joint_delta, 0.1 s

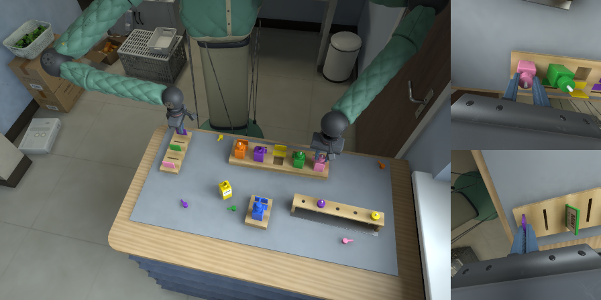R joints 51 53 -88 129 -127 83 0, 485 -175 60, 0 -1 -100, 98 -21 0, 4. L joints 92 63 -122 109 80 -61 -150, 673 413 113, 0 0 -100, -31 -95 0, 27. Torso joints 888. Base. Camera 1351 107 1159, -56 -6 -82, -3 100 -5

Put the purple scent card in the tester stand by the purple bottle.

R500500500500500500500496 L500499501499502499478493 B500500500
